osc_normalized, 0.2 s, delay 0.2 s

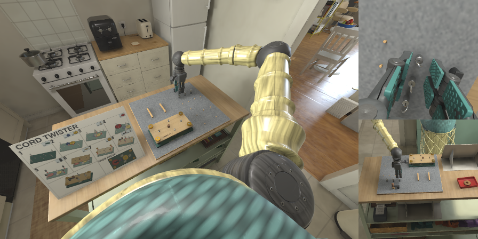R 760 -519 991, -1 0 -100, 99 -11 -1, 30. Base. Head -36 50. Camera 113 -47 1594, 52 -38 -76, -59 -81 0

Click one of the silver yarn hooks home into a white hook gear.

[0.003, 0.008, -0.138, 0.000, 0.000, 0.000, 0.46, 0.000, 0.000, 0.000, 0.000, 0.000]
